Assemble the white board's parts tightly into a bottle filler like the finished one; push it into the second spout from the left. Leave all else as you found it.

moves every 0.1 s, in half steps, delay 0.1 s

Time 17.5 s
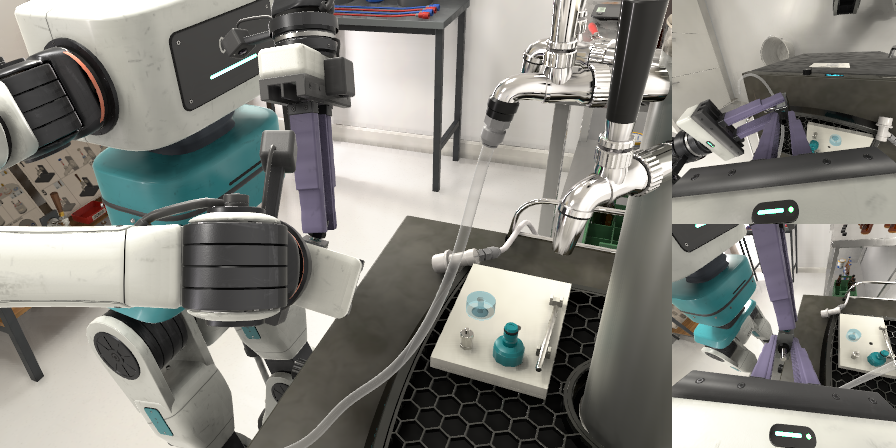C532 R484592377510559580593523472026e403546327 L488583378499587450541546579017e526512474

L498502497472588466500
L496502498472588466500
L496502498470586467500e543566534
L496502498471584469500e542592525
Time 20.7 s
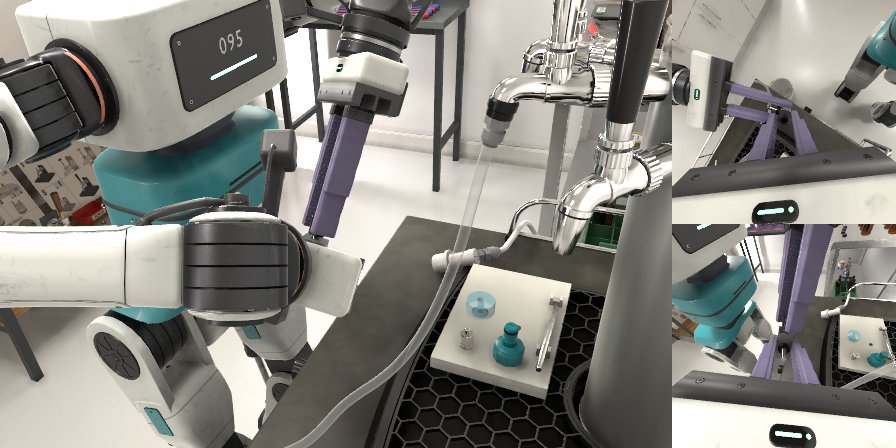C532 R485592377510559580593523472026e403546327 L487583378466586462464526590027e536530475

L501502502541416527500e476458490
L500502500528440519500
L500500500511474509500
hold
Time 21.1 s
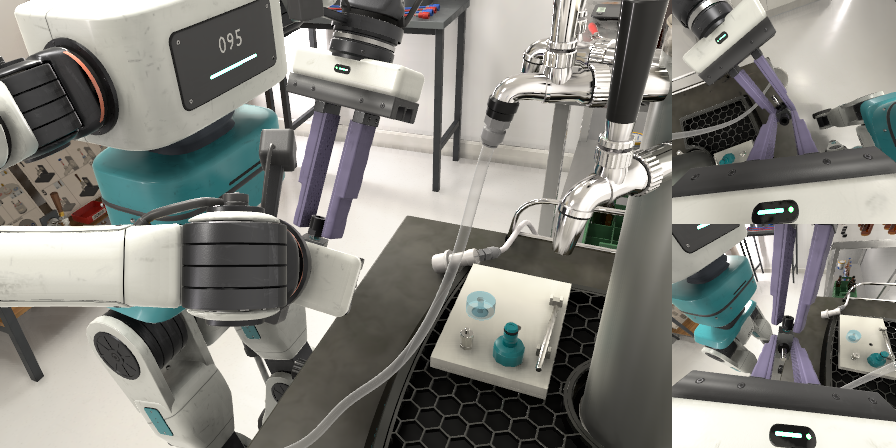C532 R484592377510559580593523472026e403546327 L487583378469589467422496562027e532523472

hold
hold
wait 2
L499500498
hold
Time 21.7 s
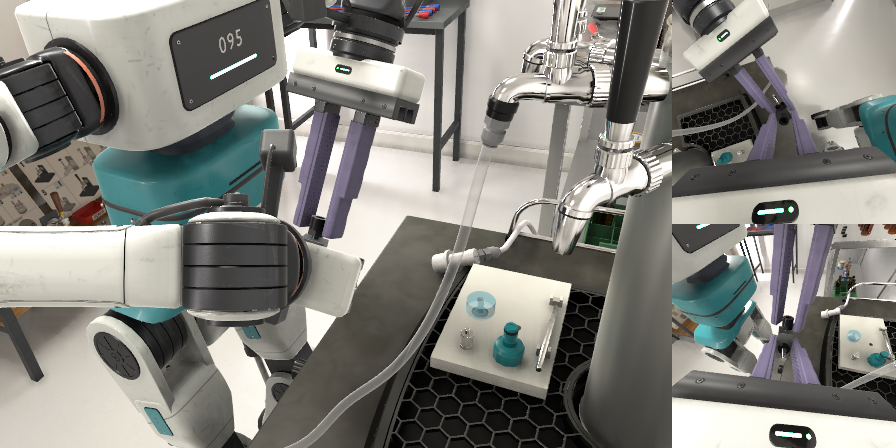C532 R484592377510559580593523472026e403546327 L487583379468589467422495562027e532523472

hold
hold
L498500501500500500473
hold
L500500500
